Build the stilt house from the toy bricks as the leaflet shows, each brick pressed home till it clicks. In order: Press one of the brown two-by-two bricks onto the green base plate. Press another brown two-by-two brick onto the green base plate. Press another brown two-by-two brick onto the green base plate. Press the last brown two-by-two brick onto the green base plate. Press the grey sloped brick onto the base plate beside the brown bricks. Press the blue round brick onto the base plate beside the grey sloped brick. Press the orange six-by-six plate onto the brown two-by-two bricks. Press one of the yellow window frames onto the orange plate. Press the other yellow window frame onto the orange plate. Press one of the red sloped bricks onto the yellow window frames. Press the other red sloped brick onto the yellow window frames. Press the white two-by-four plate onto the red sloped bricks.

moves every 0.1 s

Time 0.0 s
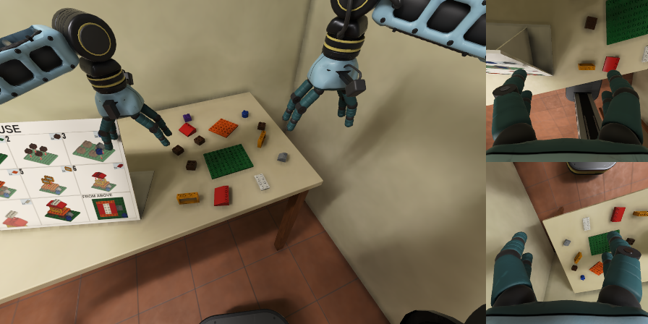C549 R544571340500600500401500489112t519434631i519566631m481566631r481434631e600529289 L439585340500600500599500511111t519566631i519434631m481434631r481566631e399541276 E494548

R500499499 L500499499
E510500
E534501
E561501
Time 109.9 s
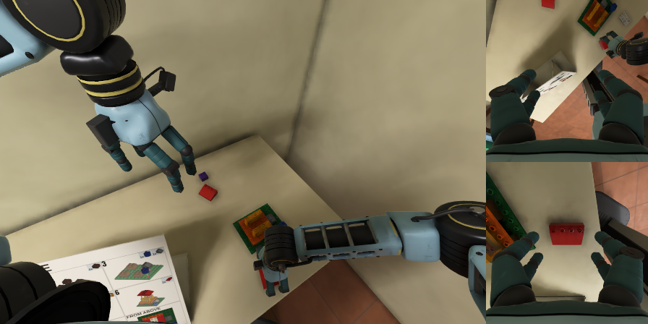C549 R523667285500600500523500403079t519452631i519548631m481548631r481452631e592581276 L467568302500600500592500461089t519553631i519448631m481448631r481552631e396538289 E514549

R500525499t500501500i500499500m500501500r500499500
R501527499t500504500i500493500m500494500r500506500
R501524499t500498500i500502500m500501500r500499500
R501519499
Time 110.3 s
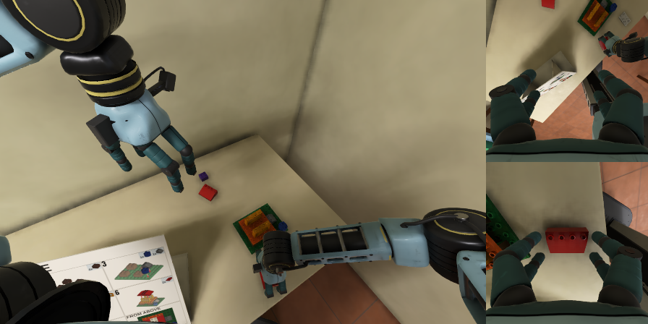C549 R523675285500600500523500403071t519456631i519543631m481544632r481455631e590585275 L467568302500600500592500461089t519553631i519448631m481448631r481552631e396538289 E514549

hold
hold
hold
hold
Rt500505500i500495500m500496500r500504500
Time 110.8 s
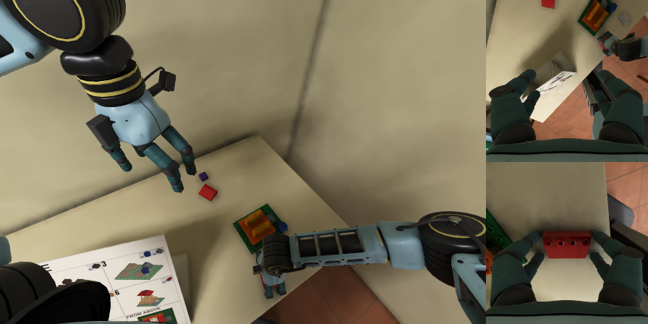C549 R523678285500600500523500403077t519453631i519546631m481546632r481454631e589586275 L467568302500600500592500461089t519553631i519448631m481448631r481552631e396538289 E514549

hold
Rt500505500i500495500
Rt500505500i500495500m500496500r500504500
Rt500505500i500495500m500496500r500504500
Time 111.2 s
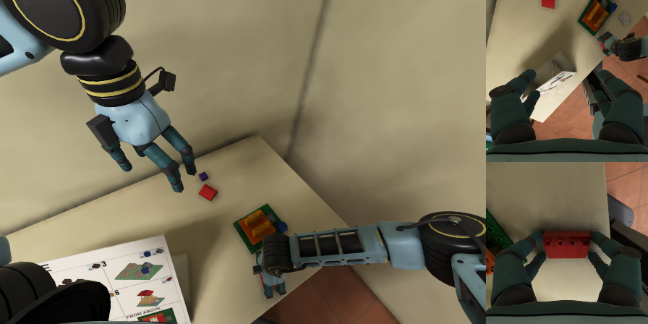C549 R523678285500600500523500403066t519459631i519541631m481542632r481458631e589586275 L467568302500600500592500461089t519553631i519448631m481448631r481552631e396538289 E514549

Rt500505500i500495500m500496500r500504500
Rt500505500i500495500m500496500r500504500
Rt499500500i500500499m500496500r500504500
Rt500499500i500501500m500496500r500505500
Rt500503500i500496500m500497500r500503500
Rt500509499i500487499m500489499r500510499
Rt500514498i500479497m500481497r500519497
Rt500514498i500478496m500478496r500522496
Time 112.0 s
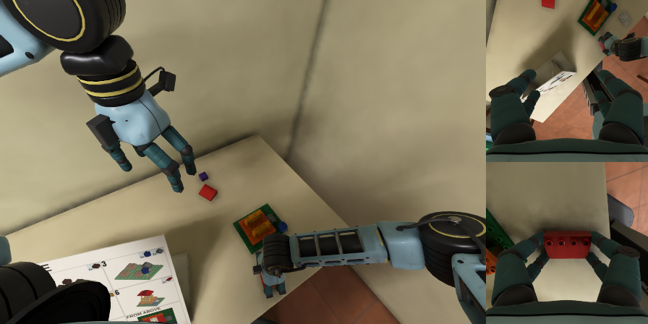C549 R523678285500600500523500403058t519464631i519538631m481538631r481463631e590586275 L467568302500600500592500461089t519553631i519448631m481448631r481552631e396538289 E514549

Rr500521496
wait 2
R500492499500494500500e500491505
R500484500500486500500
R500477500500475500500
R501474501500466500500
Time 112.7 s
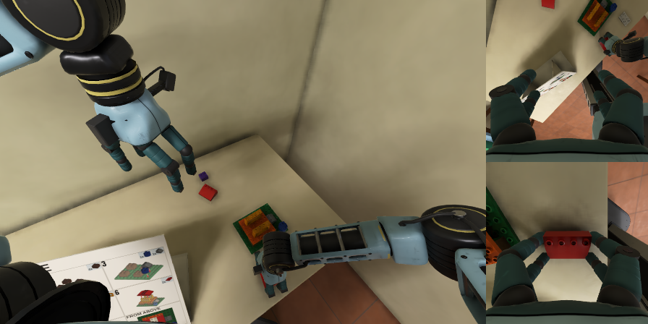C549 R523674285500600500534500406058t519464631i519538631m481538631r481463631e590583277 L467568302500600500592500461089t519553631i519448631m481448631r481552631e396538289 E514549

R501474501500461500500
R501474502500458500500
R500474504500457500500
R500474506500457500500
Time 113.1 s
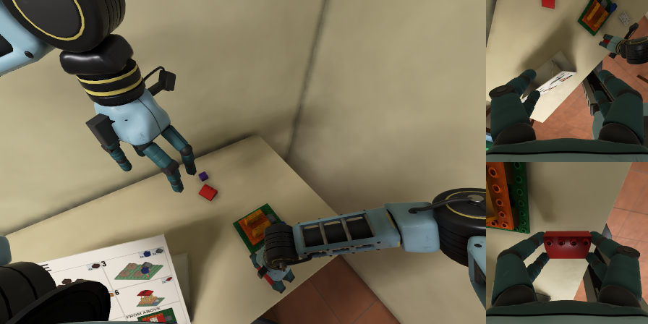C549 R523665286500600500572500430058t519464631i519538631m481538631r481463631e590575279 L467568302500600500592500461089t519553631i519448631m481448631r481552631e396538289 E514549

R500475508500457500500
R500476509499457500500
R500477512500456500500
R499478514500456500500e494475506
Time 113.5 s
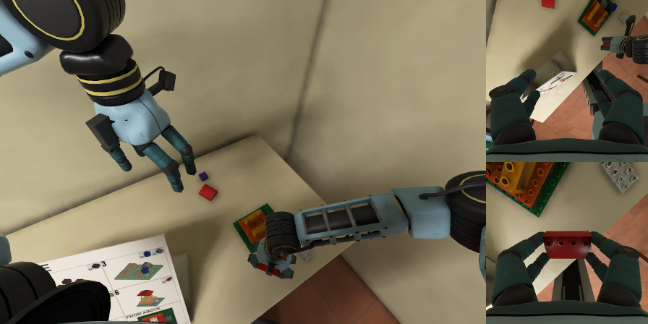C549 R523658289500600500596500471058t519464631i519538631m481538631r481463631e590567281 L467568302500600500592500461089t519553631i519448631m481448631r481552631e396538289 E514549

R499481517500456500500e494479505
R499483519500457500500e495482504
R500486521500457500500e495487503
R499488522500457500500
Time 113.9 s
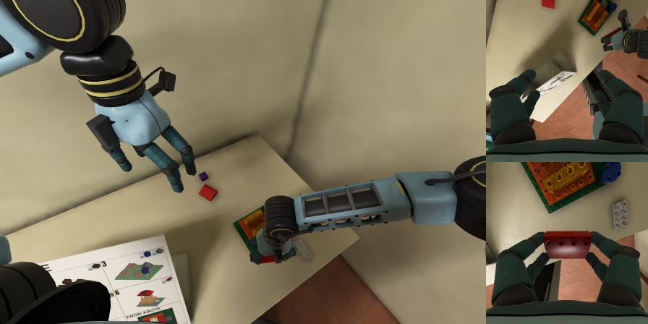C549 R522652295500600500598500519058t519464631i519538631m481538631r481463631e589561283 L467568302500600500592500461089t519553631i519448631m481448631r481552631e397538289 E514549

R500491523500457500500
R499494524500457500500
R499496524500457500500
R499497525501456500500
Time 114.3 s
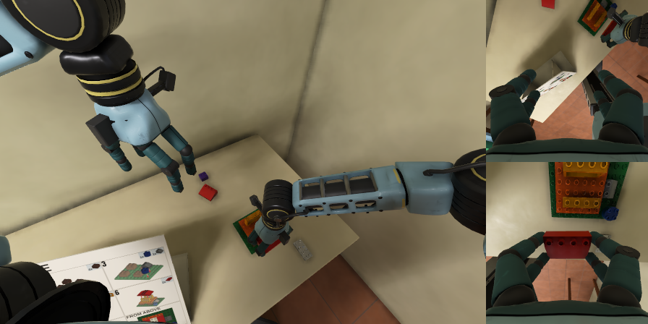C549 R522650303500600499579500562058t519464631i519538631m481538631r481463631e586559283 L467568302500600500592500461089t519553631i519448631m481448631r481552631e396538289 E514549

R499499525501456500500
R500500525501456500500
R500501525500456500500
R499502525500456501500
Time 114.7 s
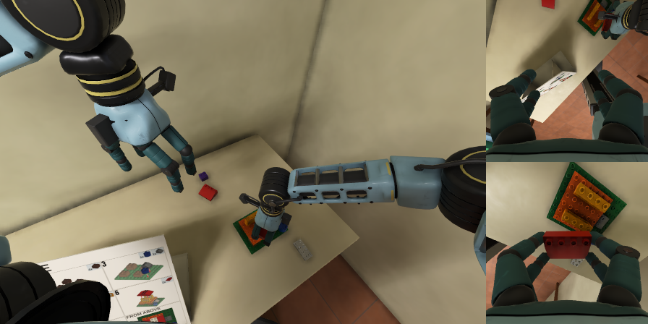C549 R521650311500600500541500591058t519464631i519538631m481538631r481463631e584559284 L467568302500600500592500461089t519553631i519448631m481448631r481552631e396538289 E514549

R499503525500457501500
R499504524501457501500
R499506524501457500500
R500509522501456500500
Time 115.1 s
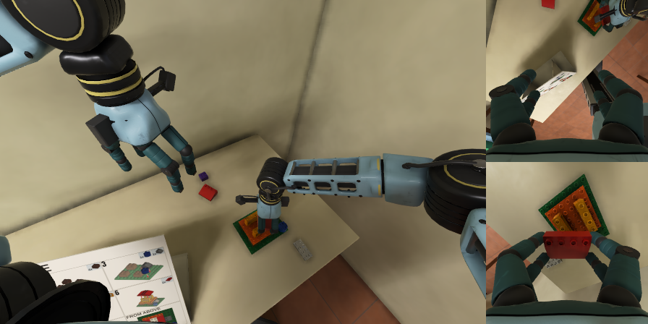C549 R521651319500600500494500600058t519464631i519538631m481538631r481463631e580562285 L467568302500600500592500461089t519553631i519448631m481448631r481552631e397538289 E514549

R500513519501456500500
R500516514501459500500
R500513508500470500500
hold
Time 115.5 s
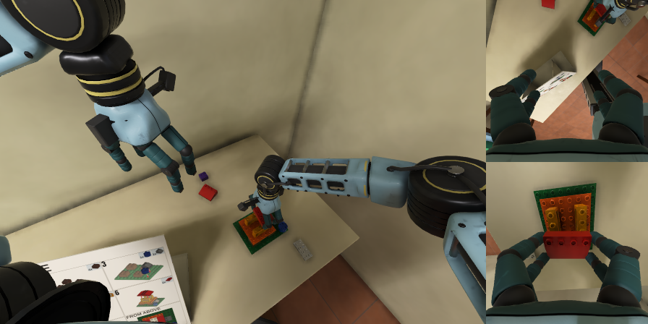C549 R521656325500600500452500588058t519464631i519538631m481538631r481463631e577566286 L467568302500600500592500461089t519553631i519448631m481448631r481552631e397538289 E514549

hold
R500500499501498500500
hold
hold
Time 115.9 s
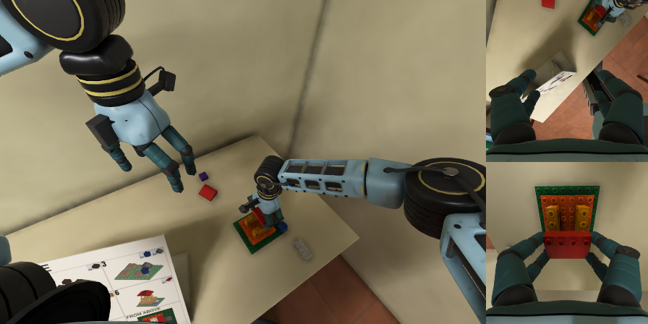C549 R520657325500600500446500584058t519464631i519538631m481538631r481463631e576567286 L467568302500600500592500461089t519553631i519448631m481448631r481552631e397538289 E514549

R501500499
R501501499
R502504500499499501500
R502505500
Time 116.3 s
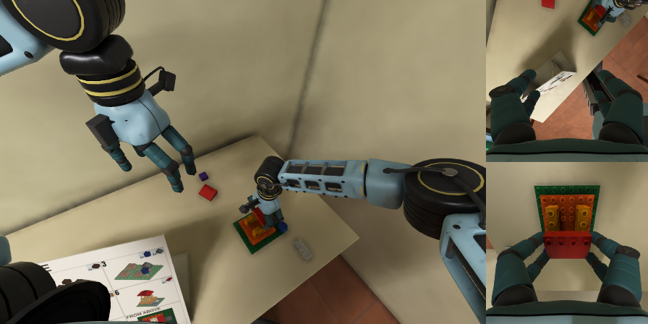C549 R521657325500600500446500584058t519464631i519538631m481538631r481463631e576567286 L467568302500600500592500461089t519553631i519448631m481448631r481552631e397538289 E514549

R501505500
R501504499
R500503499
R501503499
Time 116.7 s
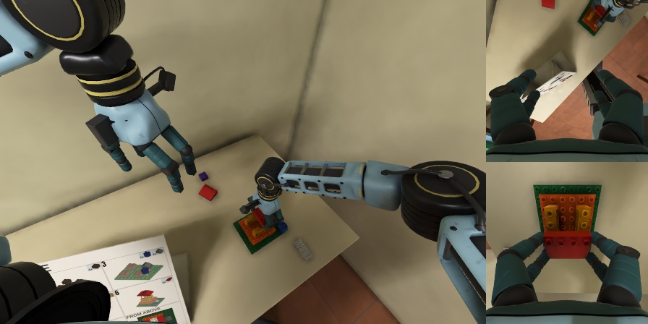C549 R521659325499600499446500584058t519464631i519538631m481538631r481463631e576568285 L467568302500600500592500461089t519553631i519448631m481448631r481552631e397538289 E514549

R501503499
R501503499
hold
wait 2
R501504499t500521496i500467492m500468492r500532492
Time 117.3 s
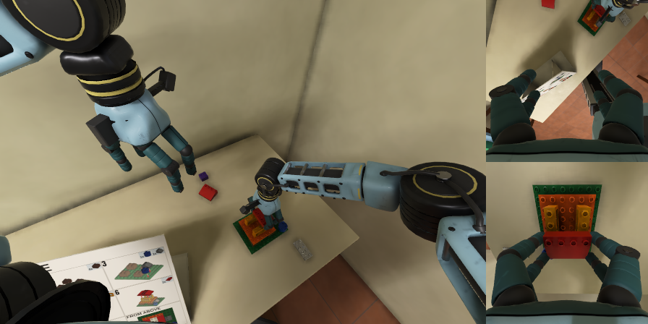C549 R521659326499600499446500584058t519464631i519538631m481538631r481463631e576569286 L467568302500600500592500461089t519553631i519448631m481448631r481552631e397538289 E514549

R501507499t500528492i500458486m500458486r500542485
R501509499t500529492i500457485m500457485
R501510499r500542484
R501509499
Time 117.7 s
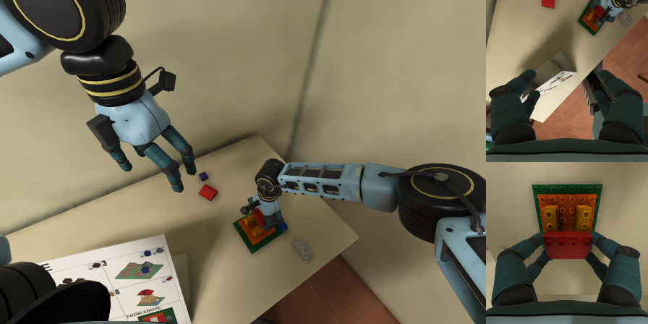C549 R521660326499600500446500584057t519465630i519537631m481537631r481464631e575569286 L467568302500600500592500461089t519553631i519448631m481448631r481552631e397538290 E514549

hold
R501510500
R501509500
R501507500
R501505499
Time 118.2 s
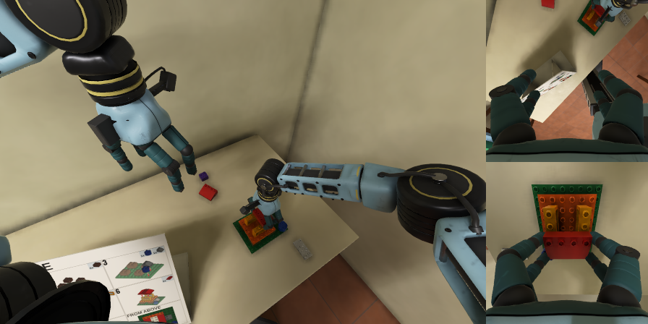C549 R521661327499600500446500584057t519465630i519537631m481537631r481464631e575570287 L467568303500600500592500461089t519553631i519448631m481448631r481552631e397538291 E514549

hold
hold
hold
hold
R501502500t500515498i500477496m500477496r500522496 L501510506
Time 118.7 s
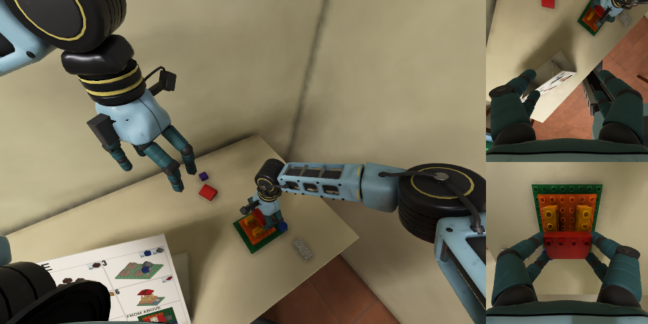C549 R521660326499600500446500584057t519465630i519537631m481537631r481464631e575569286 L467568302500600500592500461089t519553631i519448631m481448631r481552631e397538290 E514549

R501500500t500499500i500499500m500499500r500499500 L501522513500501500500
Rt500498500i500502500m500502500r500498500 L500537523500502500500
R501499499t500496500i500504500m500504500r500496500 L500547529
R501491499t500491500i500509500m500509500r500492500 L500554533501503500500
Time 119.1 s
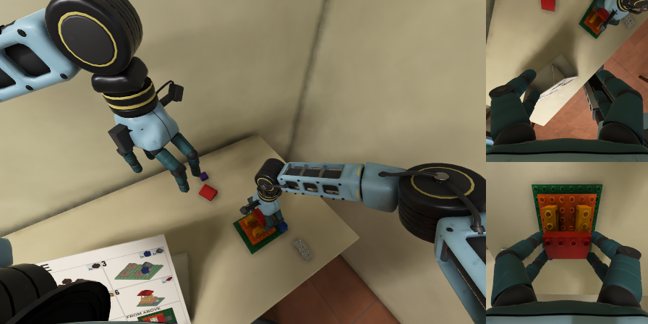C549 R521660326499600499446500584062t519461630i519540631m481540631r481461631e575569285 L467577308500600500591499459089t519553631i519448631m481448631r481552631e396542290 E514549

R502481498t500491500i500509500m500509500r500491500 L500558535501503500500
R507469495500501500500t500494500i500505500m500505500r500494500 L500559536501503500500
R515463490t500499500i500501500e522472497 L500560536501503500500e504516508
R531468483500502500500 L500560536501503500500e507514510
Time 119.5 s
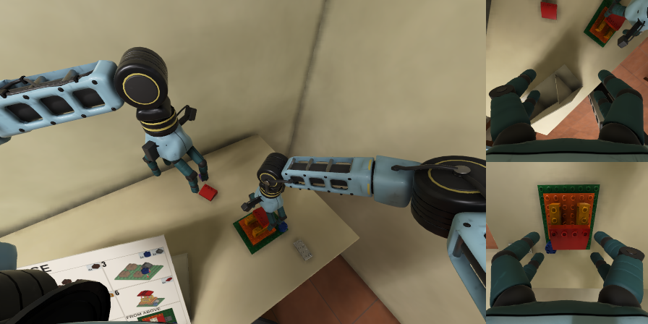C549 R523653324499600500446500584077t519453631i519547631m481547631r481454631e580564285 L467596320500600499590499457089t519553631i519448631m481448631r481552631e397548292 E514549

R546479476500503500500 L500561537502503500500
R558491470500504500500 L500561537502503500500
R563499467500504500500 L500561537502503500500
R564506466499504499500 L500560537501503500500
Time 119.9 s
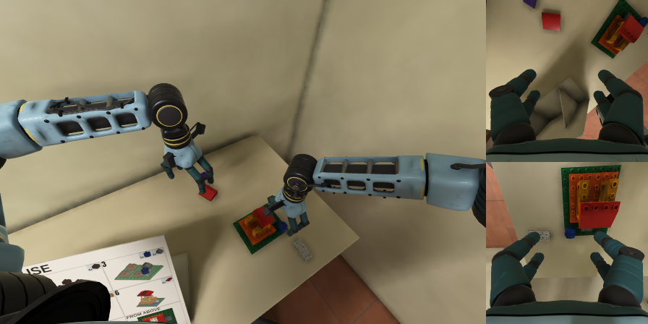C549 R538648317499600501449499586076t519454631i519547631m481547631r481454631e595557279 L467615332500600499589499454089t519553631i519448631m481448631r481552631e400553296 E514549

R562512466499503499500 L499560537501503500500
R558522468499503499500 L499561537501503500500e522517518
R552532471499503499500 L499561537502503500500
R538537478499503500500e517514483 L499561536502503500500
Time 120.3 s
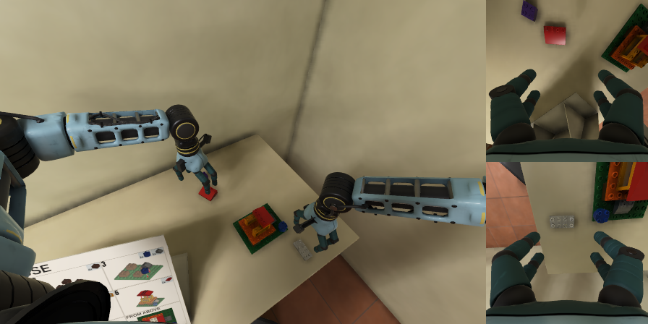C549 R557653307500600500452500588076t519454631i519547631m481547631r481454631e609557269 L467635344500600498587499451089t519553631i519448631m481448631r481552631e406559302 E514549

R524537486500503500500e506515493 L499561536502503500500
R512526492 L499562534
R505515496 L499561532502503500500
L500554525
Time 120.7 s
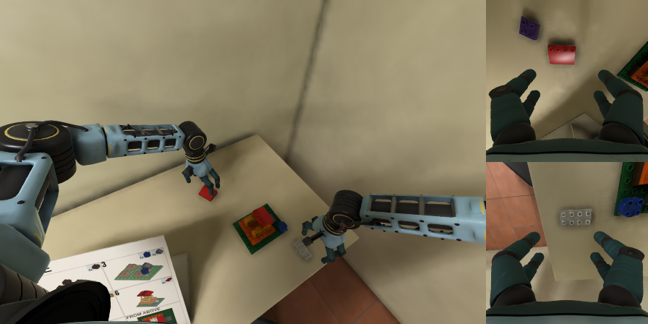C549 R563663304500600500454500589076t519454631i519546631m481547631r481454631e611561267 L466655355500600499586500448089t519553631i519448631m481448631r481552631e416567307 E514549

L500544517
L500529510
L500515504501501499500
hold
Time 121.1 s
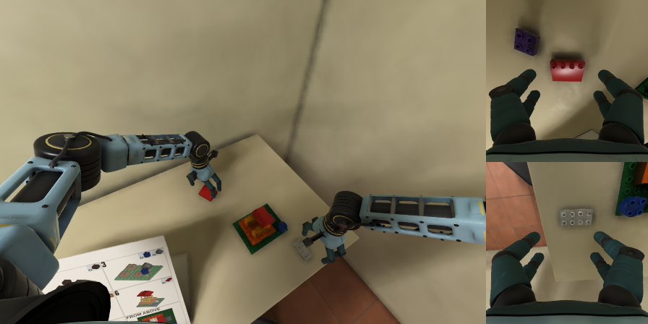C549 R563664304500600500455500589076t519454631i519546631m481547631r481454631e611562267 L466666360500600499585500447089t519553631i519448631m481448631r481552631e423574309 E514549

hold
hold
hold
L501508500t500495500i500505500m500505500r500495500
L502516500
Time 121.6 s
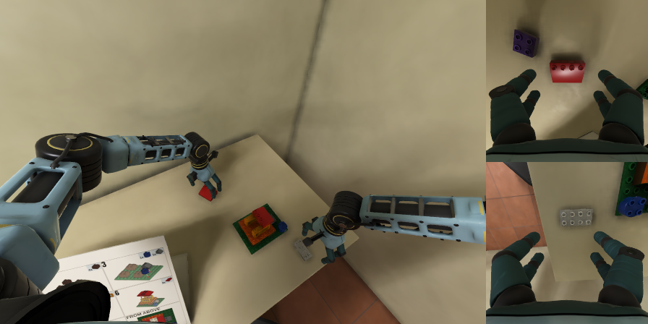C549 R563664304500600500455500589076t519454631i519546631m481547631r481454631e611562267 L466667360500600500584500446087t519552631i519448631m481448631r481552631e423575309 E514549

L502524499t500495500
L501526499t500495500i500505500m500505500r500495500
L501523499t500495500i500505500m500505500r500495500
L500518499t500495500i500505500m500505500r500495500
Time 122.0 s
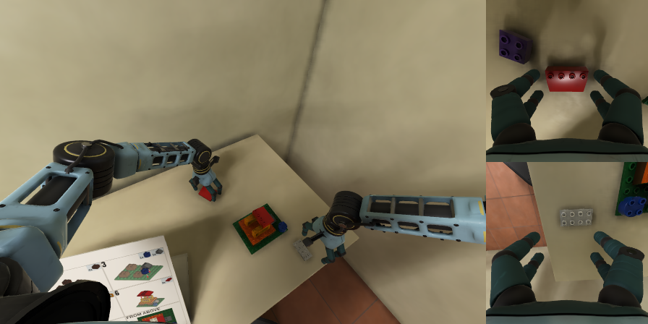C549 R563664304500600500455500589076t519454631i519546631m481547631r481454631e611562267 L467675360500600499585499447075t519545631i519454631m481454631r481546631e427579308 E514549

L500510499t500495500i500505500m500505500r500495500
Lt500495500i500505500m500505500r500495500
L500501499t500495500i500505500m500505500r500495500
Lt500495500i500505500m500505500r500495500
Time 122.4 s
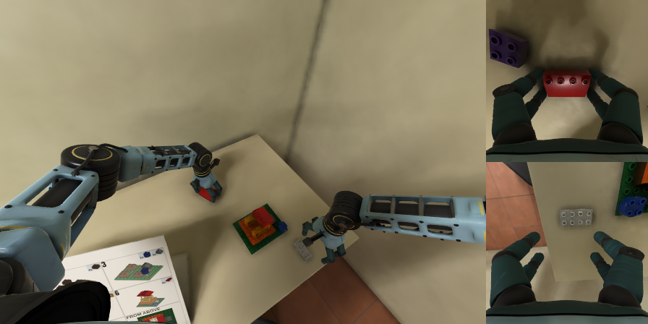C549 R563664304500600500455500589076t519454631i519546631m481547631r481454631e611562267 L467678360500600500584499447064t519539631i519459631m481459631r481541631e428581308 E514549

Lt500495500i500505500m500505500r500495500
Lt500500499i500501500m500505500r500495500
Lt500499500i500502500m500502500r500499500
Lt500494499i500510499m500510499r500491499
L500494499t500488499i500518498m500517498r500484498
L500486498500501500500t500485498i500522496m500522496r500479496
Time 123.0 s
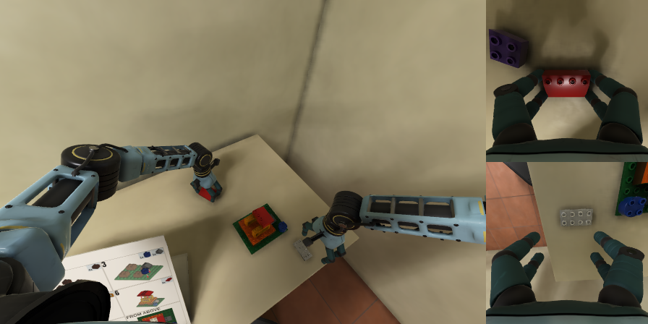C549 R563664304500600500455500589076t519454631i519546631m481547631r481454631e611562267 L467678360500600500584500446059t519537631i519461631m481462631r481537631e428581308 E514549

L502472497500504500500e489482503
L505458494500506500500
L512448488500509500500i500521497
L519443480500510500500
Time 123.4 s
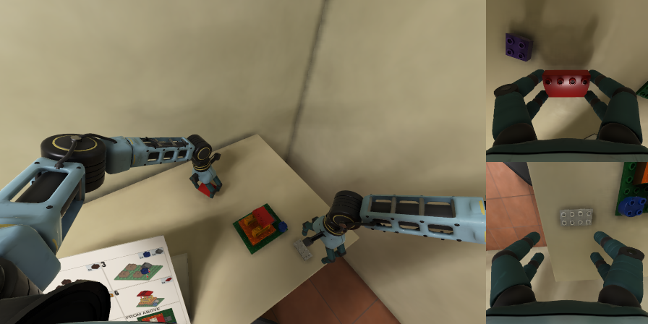C549 R563663304500600500455500589076t519454631i519546631m481547631r481454631e611561267 L468667359500600500581500442058t519536631i519462631m481462631r481537631e423574309 E514549

L529446470500512500500
L538455462500512500500
L545466455499512501500e506484505
L549477452499512501500e516491508
